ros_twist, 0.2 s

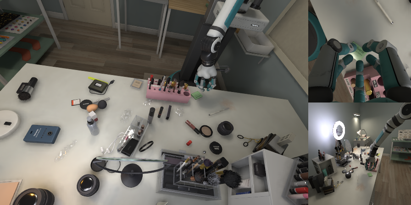R 610 -201 96, 15 30 -94, 36 -90 -22, 30, tips 0 -24 146, 22 -7 146, 13 18 146, -13 19 146, -22 -7 146. Base. Camera 1195 -549 661, -60 8 -80, -6 99 14

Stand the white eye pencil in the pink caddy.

twist: {linear: {x: 0.134, y: 0.220, z: -0.074}, angular: {x: -0.51, y: 0.26, z: 0.74}}
gripper: {position: 0.031}
thumb: {thumb_x: 0.000, thumb_y: 0.000, thumb_z: 0.000}
index: {index_x: 0.000, index_y: 0.000, index_z: 0.000}
middle: {middle_x: 0.000, middle_y: 0.000, middle_z: 0.000}
ring: {ring_x: 0.000, ring_y: 0.000, ring_z: 0.000}
little: {little_x: 0.000, little_y: 0.000, little_z: 0.000}
cmd_vel: {linear: {x: 0.000, y: 0.000}, angular: {z: 0.00}}
